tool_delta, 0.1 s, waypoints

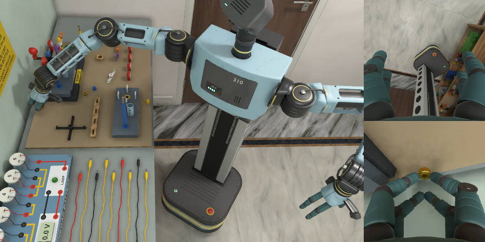R -555 1081 890, -43 90 11, -25 0 -97, 15, tips 18 -15 131, 19 16 131, -19 7 130, -19 -7 130. L 558 945 399, 0 100 0, -95 0 -33, 112, tips 19 66 131, 19 -66 131, -19 -66 131, -19 66 131. Base. Camera 1139, 7 79 61, 100 -8 0

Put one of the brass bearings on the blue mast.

R541519480481500462485t500502499i500497499m500499499r500501499 L500500500500500501500 B500500500
